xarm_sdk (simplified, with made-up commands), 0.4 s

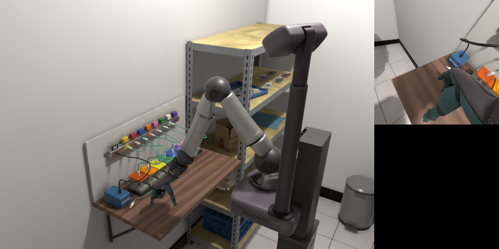R 449 200 919, -20 16 -97, 87 49 -9, 65, tips 15 -8 124, 15 100 126, 7 44 74, -10 40 66, -21 39 60. Base. Camera -328 1153 1854, 51 -76 -41, -83 -56 0
arm.set_servo_cartesian([448.9, 199.7, 919.0, -174.5, -13.9, 118.2])
arm.set_gripper_position(577)
arm.move_thumb(14.6, -8.2, 124.1)
arm.move_index(15.1, 99.9, 125.6)
arm.move_middle(6.5, 44.0, 73.8)
arm.move_ring(-9.6, 40.3, 66.0)
arm.move_little(-21.2, 38.6, 59.8)
base.move(0.0, 0.0, 0.0)

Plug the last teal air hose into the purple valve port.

arm.set_servo_cartesian([527.9, 220.4, 906.3, -179.9, -19.6, 111.6])
arm.set_gripper_position(576)
arm.move_thumb(14.8, -7.5, 124.4)
arm.move_index(15.1, 101.8, 125.6)
arm.move_middle(6.5, 44.0, 73.9)
arm.move_ring(-9.7, 40.4, 65.5)
arm.move_little(-20.6, 38.7, 59.4)
base.move(-0.1, 0.0, 0.0)
